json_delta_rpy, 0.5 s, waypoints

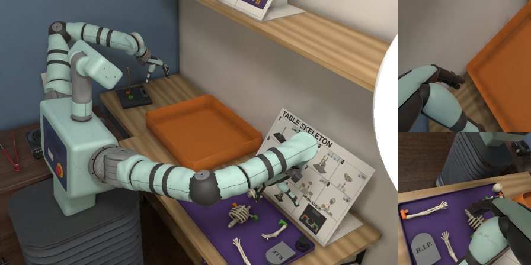R 418 -552 210, 3 -35 -94, -45 83 -32, 81, tips 13 -20 98, 18 98 99, 3 99 100. L 480 260 243, 0 0 -100, -100 0 0, 81, tips 13 10 103, 18 -89 104, 3 -90 105. Base. Camera -268 -1131 1059, 47 67 -57, 83 -56 2

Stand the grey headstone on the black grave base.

{"right": {"position": {"x": 4.1, "y": -28.5, "z": -62.0}, "rotation": {"roll": 9.8, "pitch": 2.1, "yaw": 31.4}, "thumb": {"thumb_x": -0.1, "thumb_y": -0.3, "thumb_z": -0.1}, "index": {"index_x": -0.1, "index_y": -0.3, "index_z": -0.3}, "middle": {"middle_x": 0.0, "middle_y": 0.0, "middle_z": -0.1}}, "left": {"position": {"x": -0.1, "y": 0.1, "z": 0.0}}}
